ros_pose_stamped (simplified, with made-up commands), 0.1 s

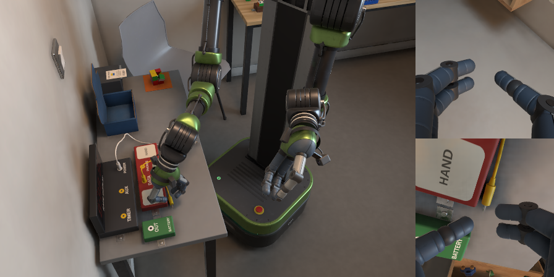R 595 78 43, 1 6 -100, -99 12 -1, 22, tips 0 -20 129, 12 19 131, -12 19 131. L 542 407 362, 85 20 -49, 26 65 71, 23, tips 0 20 145, 12 -19 147, -12 -19 147. Base. Camera 929 609 979, -47 -49 -73, -71 70 -2
right_pose: {position: {x: 0.5949, y: 0.0777, z: 0.0426}, orientation: {x: -0.662, y: 0.749, z: 0.017, w: 0.024}}
right_gripper: {position: 0.0221}
right_thumb: {thumb_x: 0.0000, thumb_y: -0.0202, thumb_z: 0.1294}
right_index: {index_x: 0.0115, index_y: 0.0189, index_z: 0.1308}
right_middle: {middle_x: -0.0115, middle_y: 0.0191, middle_z: 0.1305}
left_pose: {position: {x: 0.5424, y: 0.4067, z: 0.3624}, orientation: {x: 0.306, y: 0.806, z: 0.282, w: 0.421}}
left_gripper: {position: 0.0225}
left_thumb: {thumb_x: 0.0000, thumb_y: 0.0202, thumb_z: 0.1454}
left_index: {index_x: 0.0115, index_y: -0.0194, index_z: 0.1468}
left_middle: {middle_x: -0.0115, middle_y: -0.0194, middle_z: 0.1468}
base: {forward: 0.0000, left: 0.0000, turn_left: 0.000}

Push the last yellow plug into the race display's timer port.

right_pose: {position: {x: 0.5945, y: 0.0792, z: 0.0395}, orientation: {x: -0.665, y: 0.746, z: 0.019, w: 0.023}}
right_gripper: {position: 0.0220}
right_thumb: {thumb_x: 0.0000, thumb_y: -0.0201, thumb_z: 0.1294}
right_index: {index_x: 0.0115, index_y: 0.0188, index_z: 0.1308}
right_middle: {middle_x: -0.0115, middle_y: 0.0196, middle_z: 0.1305}
left_pose: {position: {x: 0.5426, y: 0.4067, z: 0.3623}, orientation: {x: 0.306, y: 0.806, z: 0.282, w: 0.421}}
left_thumb: {thumb_x: 0.0000, thumb_y: 0.0203, thumb_z: 0.1452}
left_index: {index_x: 0.0115, index_y: -0.0193, index_z: 0.1461}
left_middle: {middle_x: -0.0115, middle_y: -0.0193, middle_z: 0.1461}
base: {forward: 0.0001, left: 0.0000, turn_left: 0.000}
